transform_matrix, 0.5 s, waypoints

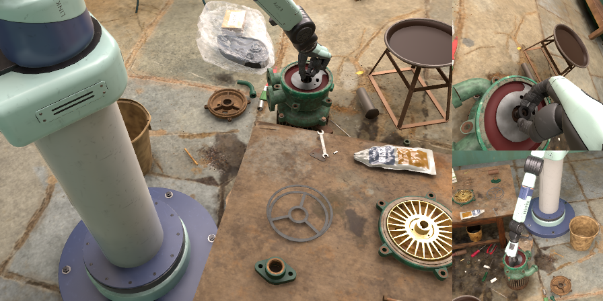R 683 74 317, -14 -2 -99, 98 11 -15, 18, tips 15 31 124, 24 65 126, 6 64 125, -10 43 56, -22 42 51. Camera -54 -648 1187, 32 55 -77, 82 -57 -6
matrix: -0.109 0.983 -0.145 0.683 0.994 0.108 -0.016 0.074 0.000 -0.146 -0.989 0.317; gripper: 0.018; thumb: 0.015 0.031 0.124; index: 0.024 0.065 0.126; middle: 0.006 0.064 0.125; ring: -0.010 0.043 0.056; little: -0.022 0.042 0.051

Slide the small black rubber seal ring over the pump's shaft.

matrix: -0.107 0.994 -0.005 0.675 0.994 0.107 -0.004 0.073 -0.003 -0.005 -1.000 0.311; gripper: 0.003; thumb: 0.018 0.058 0.113; index: 0.021 0.047 0.119; middle: 0.006 0.048 0.118; little: -0.021 0.042 0.051
